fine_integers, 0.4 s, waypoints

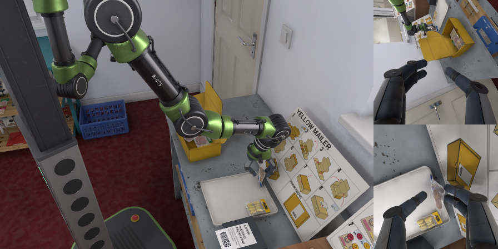R 512 -390 62, 14 -12 -98, 75 -64 19, 33, tips 0 -26 145, 12 24 146, -12 24 147. L 387 235 325, 36 -83 -42, -2 44 -90, 34, tips 0 26 145, 12 -25 147, -12 -25 147. Base. Camera -201 -859 977, 47 62 -63, 79 -62 -3
51153,-39018,6235,26952,12406,1154,3310,0,-2594,14511,1151,2407,14643,-1151,2444,14666,38738,23515,32507,-3054,24009,-14909,3413,0,2616,14539,1151,-2494,14689,-1151,-2520,14690,0,0,0

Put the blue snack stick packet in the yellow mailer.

51206,-39050,6081,26940,12401,1170,3395,0,-2546,14503,1151,2443,14645,-1152,2519,14661,38735,23525,32497,-3054,24010,-14911,3430,0,2590,14533,1151,-2438,14671,-1152,-2454,14635,-3,-5,-3
